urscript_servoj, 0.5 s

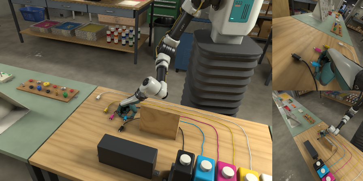R joints -10 25 86 -16 -71 117, 332 -507 -4, 29 -5 -95, -19 -98 0, 1, tips 17 34 106, 19 58 107, 6 43 65, -10 41 58, -21 40 53. Torso joints 447. Base. Camera 1098 -396 703, -82 -7 -56, -10 99 3
servoj([-0.1808, 0.4354, 1.5013, -0.2877, -1.2460, 2.0503])
rq_move(251)
set_thumb([0.017, 0.034, 0.106])
set_index([0.019, 0.058, 0.107])
set_middle([0.006, 0.043, 0.065])
set_ring([-0.010, 0.041, 0.058])
set_little([-0.021, 0.040, 0.053])
set_torso([0.447])
set_base([0.000, 0.000, 0.0000])

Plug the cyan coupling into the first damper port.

servoj([-0.2278, 0.5483, 1.7944, -0.1679, -1.4656, 2.0765])
rq_move(255)
set_thumb([0.020, 0.048, 0.098])
set_index([0.021, 0.047, 0.101])
set_middle([0.006, 0.045, 0.063])
set_ring([-0.010, 0.042, 0.056])
set_little([-0.021, 0.041, 0.051])
set_base([0.000, 0.000, 0.0006])
